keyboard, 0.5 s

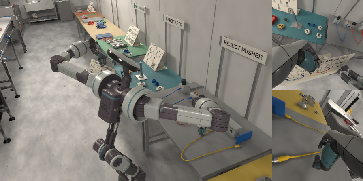R 443 1210 1305, -1 100 -1, -6 -1 -100, 17, tips 24 31 133, 26 85 135, 9 54 92. L -388 878 1992, 8 71 -70, -64 -50 -58, 0, tips 20 -49 152, 27 -66 154, 6 -67 155. Base. Camera 1240, -3 51 86, 100 6 0

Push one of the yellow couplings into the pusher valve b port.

R> d70 r11 w9 q18
